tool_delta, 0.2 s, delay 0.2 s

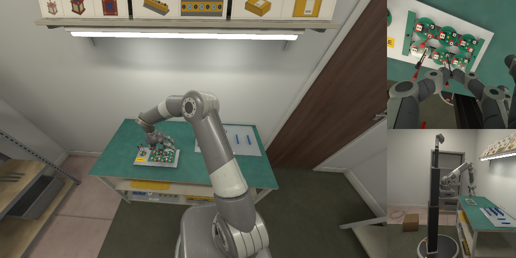R -230 744 529, 11 99 3, 97 -11 22, 0, tips 0 -14 175, 30 94 176, 0 10 177, -30 96 176. Base. Head -7 46. Camera 896, 0 72 70, 100 0 0

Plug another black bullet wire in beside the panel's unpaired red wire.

R500499508500500500499t500522489i500502500m500467481r500500499 B500500500
